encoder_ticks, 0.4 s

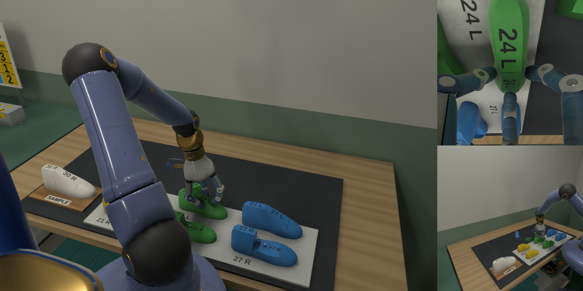R joints -59 41 -52 117 30 41 22, 446 69 65, 0 -22 -98, 86 -50 12, 37, tips 0 -27 147, 25 14 147, -20 12 145. Torso joints 565. Base. Camera -283 -235 731, 80 29 -52, 34 -94 0
1374,2520,1460,3384,2384,2517,2296,37,0,-27,147,25,14,147,-20,12,145,565,0,0,2048

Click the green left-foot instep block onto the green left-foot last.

1372,2521,1459,3387,2385,2510,2298,41,0,-30,147,26,15,147,-22,13,146,565,0,0,2048
